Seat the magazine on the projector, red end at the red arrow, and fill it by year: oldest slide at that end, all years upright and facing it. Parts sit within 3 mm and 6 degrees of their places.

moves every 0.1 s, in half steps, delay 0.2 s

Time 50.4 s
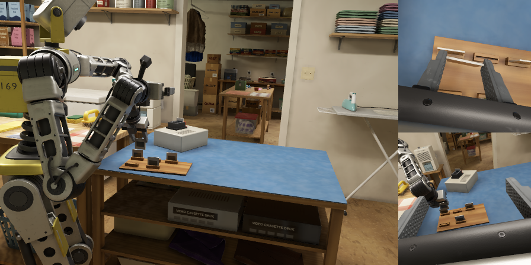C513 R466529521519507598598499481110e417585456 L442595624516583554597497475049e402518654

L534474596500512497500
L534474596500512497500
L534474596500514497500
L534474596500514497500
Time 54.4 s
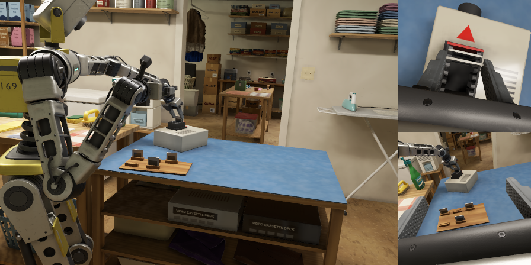C513 R466529521519507598598499481110e418585456 L476588714535582544580499439049e398519656

L500510500501500501500
hold
hold
L500500500500500500511
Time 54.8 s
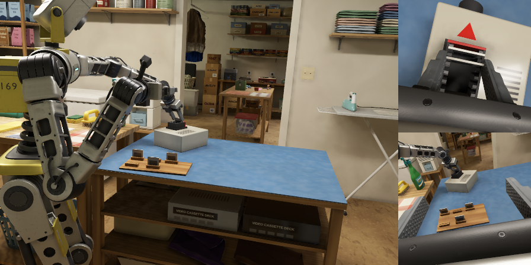C513 R466529521519507598598499481110e418585456 L476590714534582545580500439049e398520656

hold
hold
hold
hold
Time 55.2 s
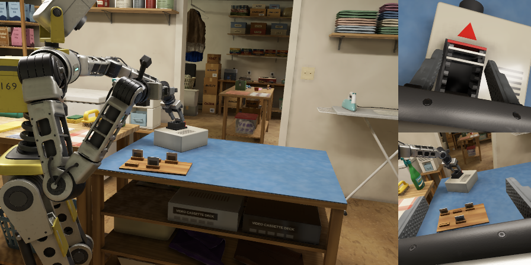C513 R466529521519507598598499481110e418585456 L476590714534582545580500439060e398520656

hold
hold
hold
hold
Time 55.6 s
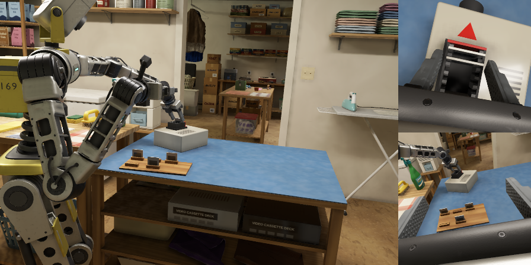C513 R466529521519507598598499481110e418585456 L476590714534582545580500439060e398520656

hold
hold
L500484500
Re500500500 L500466494e490478504
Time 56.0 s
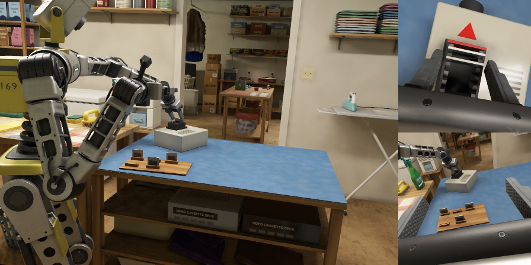C513 R466529521519507598598499481110e418585456 L476590714534582545580500439060e398520656

L497458472499496499500
L490464445497492500500
L486482418497490503500
L485500402497488503500
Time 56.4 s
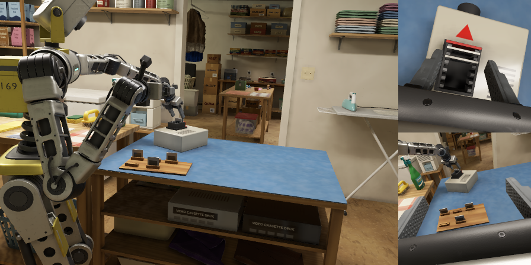C513 R466529521519507598598499481110e418585456 L476583709534582545581499441060e393514658

L485512397499488501500
L485516397499488501500
L485518397497486503500e504494499
L485520397496486501500e514496497
